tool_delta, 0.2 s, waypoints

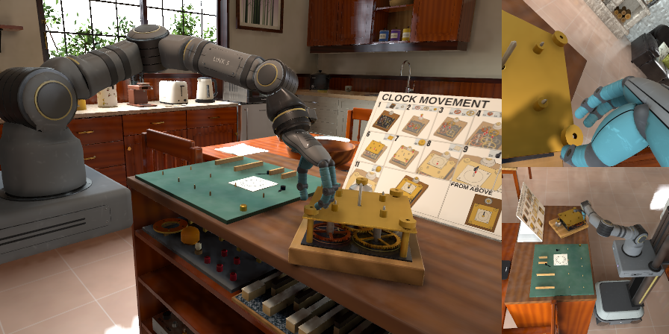R 108 210 584, -1 100 -1, 51 0 -86, 31, tips 12 18 104, 20 62 105, 5 62 105. Base. Camera 323, 0 26 97, 100 -1 0

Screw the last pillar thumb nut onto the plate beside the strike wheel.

R497501504497497397501t500500500i501501500m500500500 B500501500
